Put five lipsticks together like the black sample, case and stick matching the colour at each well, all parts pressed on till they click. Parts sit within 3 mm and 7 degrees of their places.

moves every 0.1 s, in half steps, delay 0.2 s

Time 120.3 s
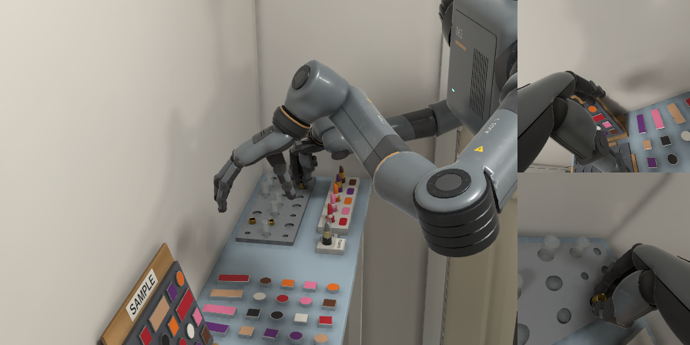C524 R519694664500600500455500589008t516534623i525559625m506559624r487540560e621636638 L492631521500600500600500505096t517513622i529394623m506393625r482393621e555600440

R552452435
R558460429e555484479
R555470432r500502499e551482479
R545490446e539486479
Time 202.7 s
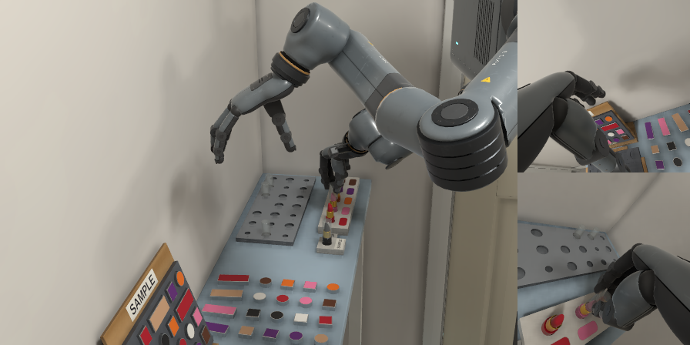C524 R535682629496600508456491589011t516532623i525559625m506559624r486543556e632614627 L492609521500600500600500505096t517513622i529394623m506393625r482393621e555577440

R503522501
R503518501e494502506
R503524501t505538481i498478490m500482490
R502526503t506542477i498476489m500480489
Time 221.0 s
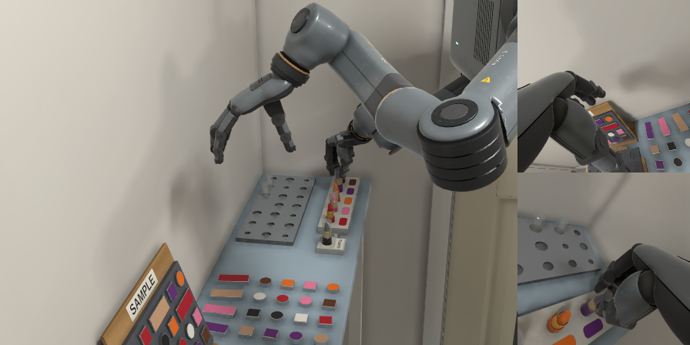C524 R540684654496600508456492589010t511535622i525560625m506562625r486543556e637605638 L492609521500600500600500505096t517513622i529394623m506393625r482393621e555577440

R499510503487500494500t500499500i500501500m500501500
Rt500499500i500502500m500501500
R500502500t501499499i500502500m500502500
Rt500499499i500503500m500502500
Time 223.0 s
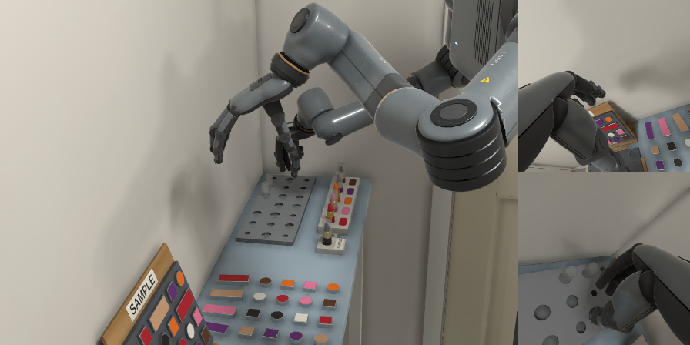C524 R507682656500600500455501589027t517525624i525569625m506569625r487540567e607614642 L492609521500600500600500505096t517513622i529394623m506393625r482393621e555577440

R472506503
R494502501501500502500
L503498501
hold
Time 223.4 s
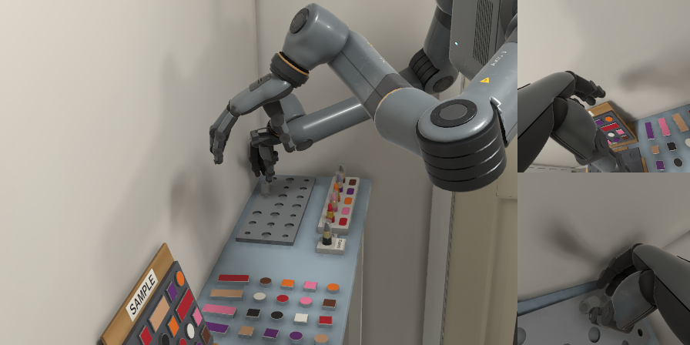C524 R494684657500600500455501589027t517525624i525569625m506569625r487540567e593616640 L492609521500600500600500505096t517513622i529394623m506393625r482393621e555577440

L500500500
hold
R497500499e501508490
Re503520466
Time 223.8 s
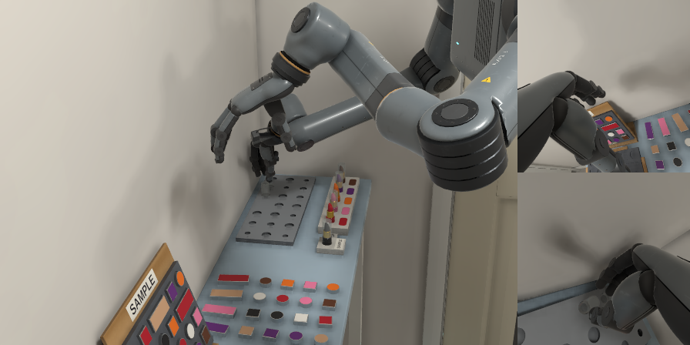C524 R494684657500600500455500589027t517525624i525569625m506569625r487540567e594616640 L492609521499600500600501505096t517513622i529394623m506393625r482393621e555577440

Re503528447
Re501528439
Re498526438
Re495524436
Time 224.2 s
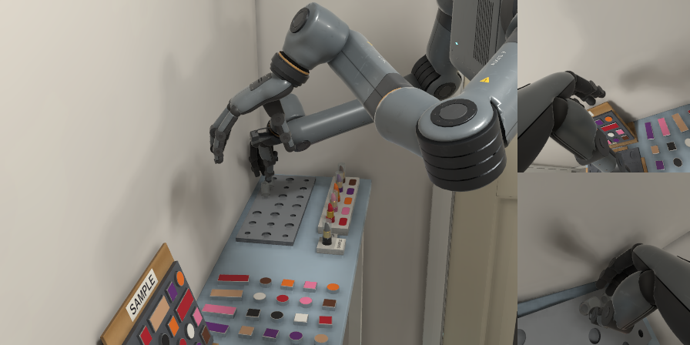C524 R494684657500600500455500589027t517525624i525569625m506569625r487540567e594620633 L492609521500600500600500505096t517513622i529394623m506393625r482393621e555577440

Re493518444
hold
hold
hold
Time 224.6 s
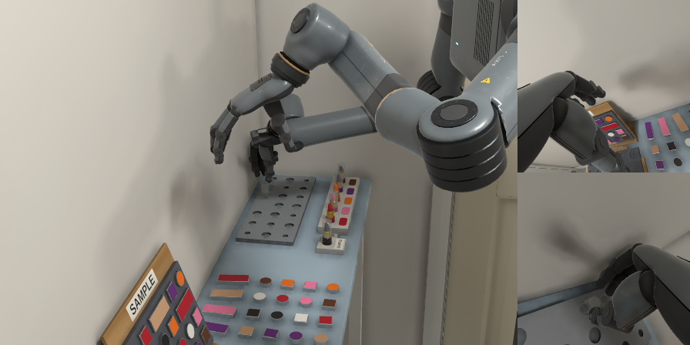C524 R494685657500600500455500589027t517525624i525569625m506569625r487540567e594625620 L492609521500600500600500505096t517513622i529394623m506393625r482393621e555578440

R501514502
R501530502
R500534500
R499528498t500503500i500496500m500496500
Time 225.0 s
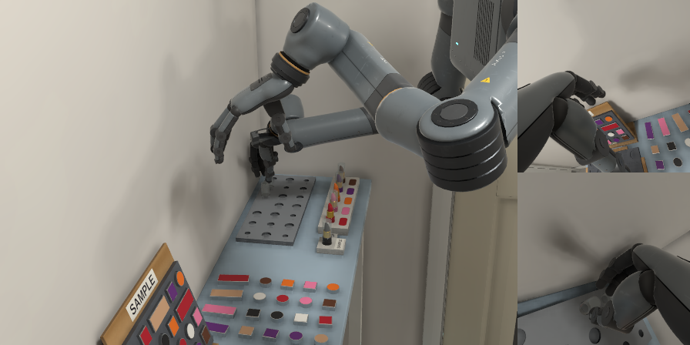C524 R494686657500600500455500589027t517525624i525569625m506569625r487540567e593625620 L492609521500600500600500505096t517513622i529394623m506393625r482393621e555577440

R500518500t500505500i499494500m500494500
R500510500t500505500i499494500m500494500
Rt500505500i499494500m500494500
Rt500504500i499494500m500494500
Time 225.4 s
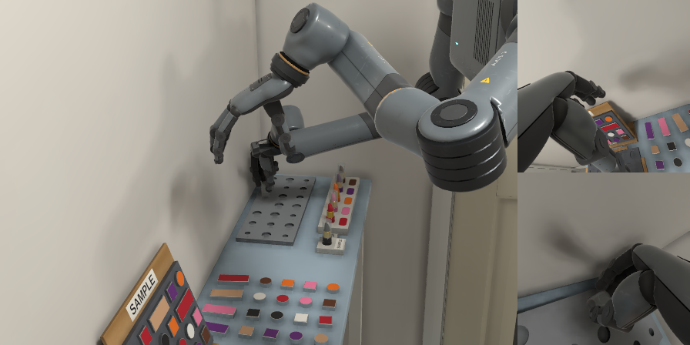C524 R494692657500600500455500589024t517526624i525566625m506566625r487540567e592625619 L492609521500600500600500505096t517513622i529394623m506393625r482393621e555578440

Rt500499500i499493500m500499500
Rt501505498i500497498m500497498
R502500499503500501500t502516495i500494497m500493496r500500498
R502488499509500504500t503529489i499488495m500488494r500500497
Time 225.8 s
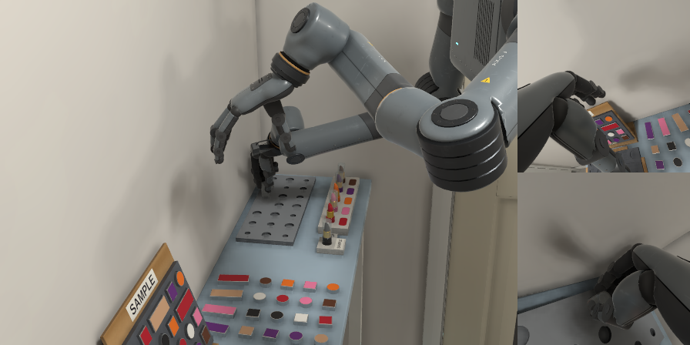C524 R494692657500600500455500589015t517529624i525560626m506561626r487540567e592625619 L492609521500600500600500505096t517513622i529394623m506393625r482393621e555577440

R509474495516500507500t504536484i499483493m500484492r500500497
R539464484i499482492r500500497
R573460471504500502500t505536483i498480491m500481490r500500497
R590456468t506540479i498478490m500479489r500500497e602490503
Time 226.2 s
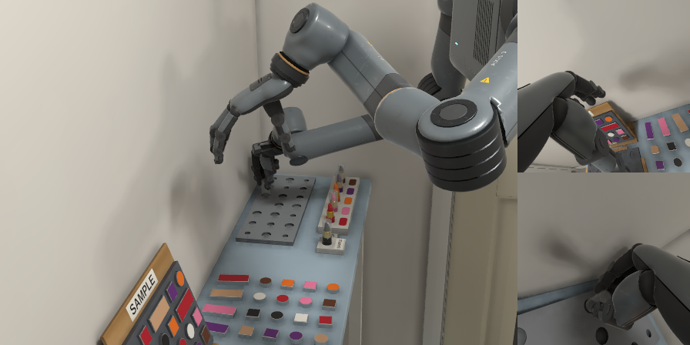C524 R494689657497600506455493589011t517532623i525560625m506560624r487540564e595625618 L492609521500600500600500505096t517513622i529394623m506393625r482393621e555577440

R594458466t507544475i498476488m500477487r500500497e600482508
R593462464t508545473i498475488m500476486e596478494
R590466463r500501497
R589472466e589468482
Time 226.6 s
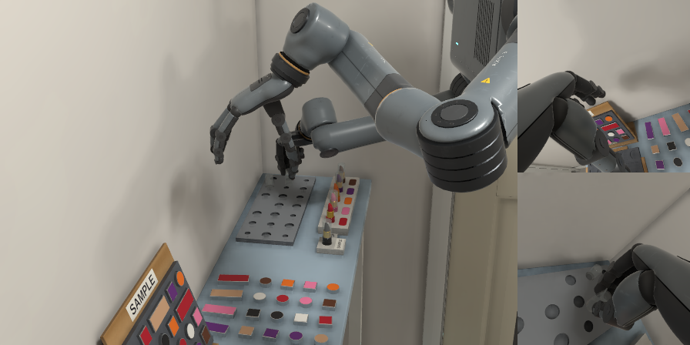C524 R512680651495600508456491589010t516533623i525559625m506560625r487540560e615623618 L492609521500600500600500505096t517513622i529394623m506393625r482393621e555578440

R586482465e584462492
R572496472r500501499e566466498
R550508482e544474507
R525510492e521484508
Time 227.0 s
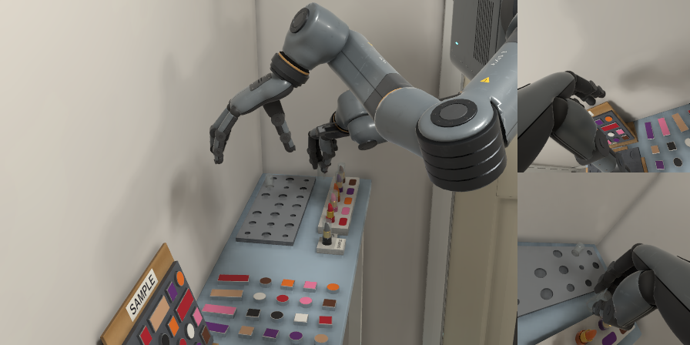C524 R531674644496600508455491589010t516533622i525559625m506560625r487541557e634617615 L492609521500600500600500505096t517513622i529394623m506393625r482393621e555577440

hold
hold
hold
R500518500
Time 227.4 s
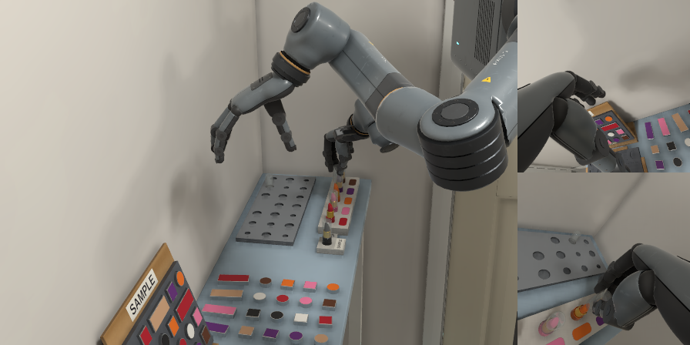C524 R538675641496600508455491589010t516533622i525559625m506560625r487542557e640613617 L492608521499600500600501505096t517513622i529394623m506393625r482393621e555577440

R500538500
R497538499
R498530501
R498526501
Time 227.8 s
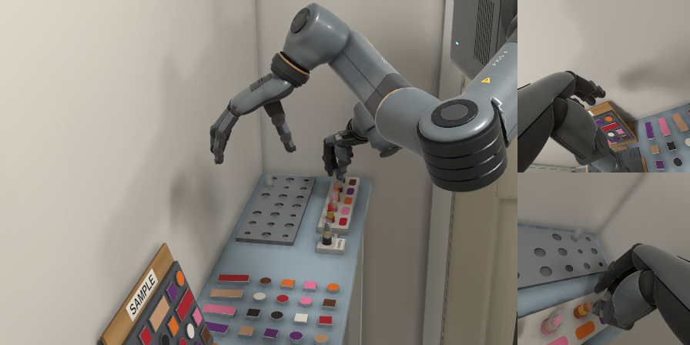C524 R538680641496600508455491589010t516533622i525559625m506560625r487542557e639614616 L492609520500600500600500505096t517513622i529394623m506393625r482393621e555577440

R501524502
R501520502
R501518502
R504520502
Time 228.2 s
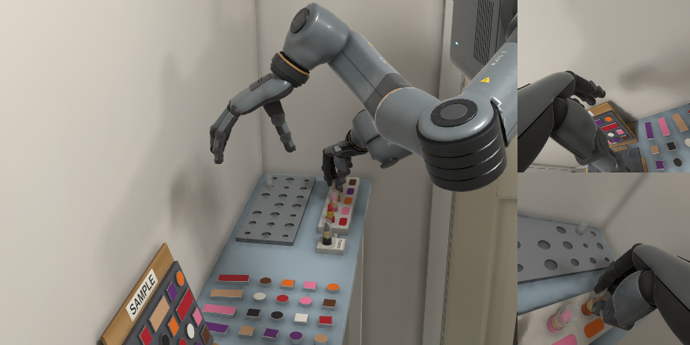C524 R538686641496600508455491589010t516533622i525559625m506560625r487542557e638615616 L492609521500600500600500505096t517513622i529394623m506393625r482393621e555577440

R504524502
R504528502
R504530502e497502506
hold
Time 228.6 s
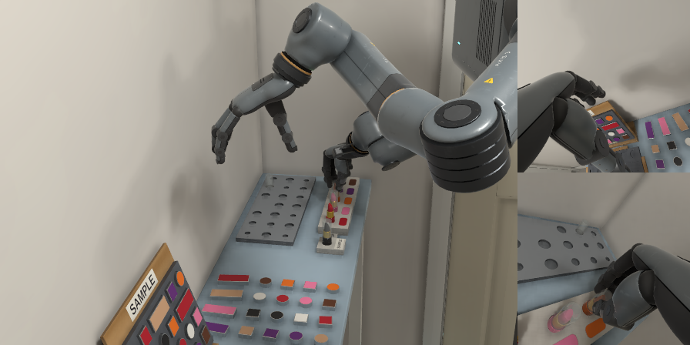C524 R538686642495599509455490589010t516534622i525559625m506561625r487542557e637615616 L493609520499600500600501505096t517513622i529394623m506393625r482393621e555577440

R505530504
hold
hold
R502512503
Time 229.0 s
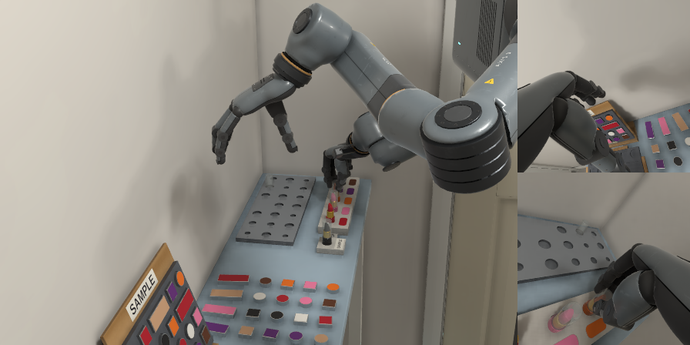C524 R538687642495599509455489589010t516534622i525559625m506561625r487542557e637615617 L493609520499600500600501505096t517513622i529394623m506393625r482393621e555577440

R499494503
R498488504
R499484503
R502486499t507539479i498477490m500478488r500501499
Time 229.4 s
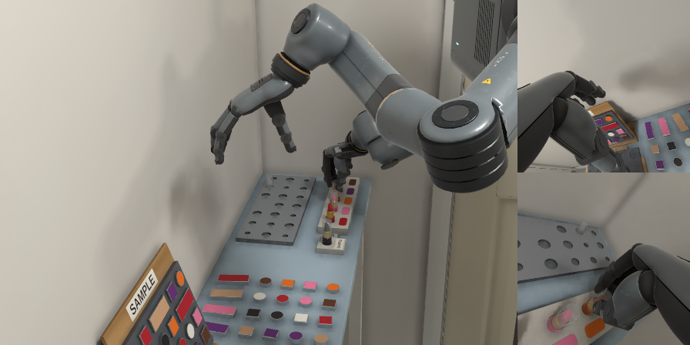C524 R538686642496600508455491589010t516534622i525559625m506561625r487542557e637615616 L492609521500600500600500505096t517513622i529394623m506393625r482393621e555578440

Rt506533484i498481491m500481490
Rt505532485i498481492m500481491
hold
hold
